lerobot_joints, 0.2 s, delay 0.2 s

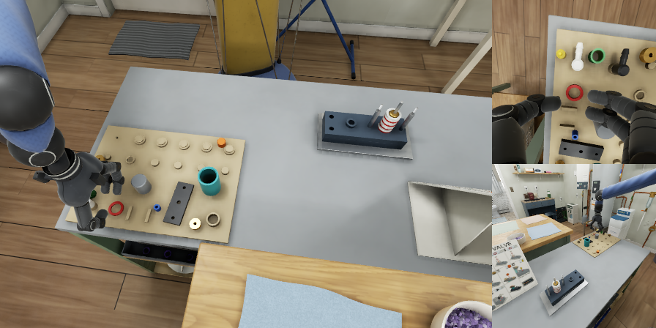R joints 101 49 -125 65 -68 17 -52, 877 -626 53, 1 0 -100, -94 34 0, 40, tips 0 -32 158, 15 30 160, -15 30 160. Torso joints 673. Base. Camera 1215 -357 704, -47 11 -88, 26 96 -2
{"j1.pos": 100.8, "j2.pos": 48.9, "j3.pos": -124.6, "j4.pos": 65.4, "j5.pos": -68.0, "j6.pos": 16.9, "j7.pos": -52.1, "grip.pos": 26, "thumb_x.pos": 0.0, "thumb_y.pos": -31.9, "thumb_z.pos": 158.4, "index_x.pos": 15.2, "index_y.pos": 30.4, "index_z.pos": 159.9, "middle_x.pos": -15.2, "middle_y.pos": 29.8, "middle_z.pos": 160.2, "t1.pos": 673.2, "forward.pos": 0.0, "left.pos": 0.0, "turn_left.pos": 0.0}

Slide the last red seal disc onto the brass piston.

{"j1.pos": 98.9, "j2.pos": 48.7, "j3.pos": -124.2, "j4.pos": 64.9, "j5.pos": -66.6, "j6.pos": 16.4, "j7.pos": -51.9, "grip.pos": 26, "thumb_x.pos": 0.0, "thumb_y.pos": -31.8, "thumb_z.pos": 158.4, "index_x.pos": 15.2, "index_y.pos": 30.5, "index_z.pos": 159.8, "middle_x.pos": -15.2, "middle_y.pos": 29.9, "middle_z.pos": 160.1, "t1.pos": 673.2, "forward.pos": 0.0, "left.pos": 0.0, "turn_left.pos": 0.0}
